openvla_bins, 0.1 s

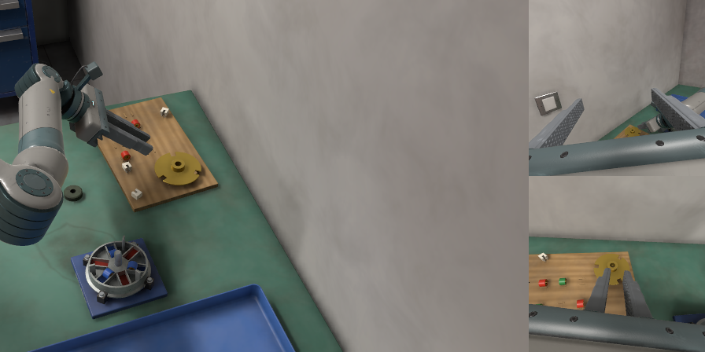R -254 -69 1584, 66 38 65, 26 70 -67, 24. L -505 -485 1468, 94 35 -8, -29 61 -73, 128. Camera 1222, 12 -70 -71

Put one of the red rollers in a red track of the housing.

124 116 143 129 123 122 48 128 128 128 128 128 128 255
